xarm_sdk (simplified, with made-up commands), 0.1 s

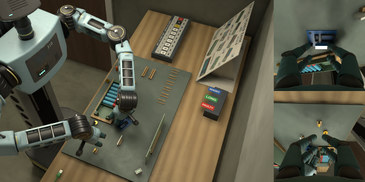R 457 -158 104, -5 31 -95, -99 -14 1, 12, tips 19 -14 131, 19 14 131, -19 14 131, -19 -14 131. L 470 20 39, -28 12 -95, -32 -95 -3, 41, tips 19 28 131, 19 -30 131, -19 -27 131, -19 28 131. Base. Camera 890 -574 1199, -29 52 -80, 87 49 0
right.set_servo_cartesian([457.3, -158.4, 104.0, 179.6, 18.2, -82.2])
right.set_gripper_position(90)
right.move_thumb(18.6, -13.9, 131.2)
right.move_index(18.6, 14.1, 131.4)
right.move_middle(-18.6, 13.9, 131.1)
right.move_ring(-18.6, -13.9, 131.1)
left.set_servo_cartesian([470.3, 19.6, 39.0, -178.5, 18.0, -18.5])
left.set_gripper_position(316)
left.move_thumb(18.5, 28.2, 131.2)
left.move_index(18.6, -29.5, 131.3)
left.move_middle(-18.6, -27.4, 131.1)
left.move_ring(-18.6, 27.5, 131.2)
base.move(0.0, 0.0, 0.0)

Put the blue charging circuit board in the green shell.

right.set_servo_cartesian([457.4, -158.5, 104.0, 179.6, 18.2, -82.2])
right.set_gripper_position(88)
right.move_thumb(18.6, -13.6, 130.9)
right.move_index(18.6, 14.0, 131.4)
right.move_middle(-18.6, 13.6, 131.4)
right.move_ring(-18.6, -13.6, 131.4)
left.set_servo_cartesian([470.2, 19.4, 38.0, -178.3, 18.1, -18.5])
left.set_gripper_position(185)
left.move_thumb(18.5, 19.8, 128.7)
left.move_index(18.6, -14.5, 127.3)
left.move_middle(-18.6, -14.5, 127.1)
left.move_ring(-18.6, 14.1, 127.2)
base.move(-0.1, 0.0, 0.0)
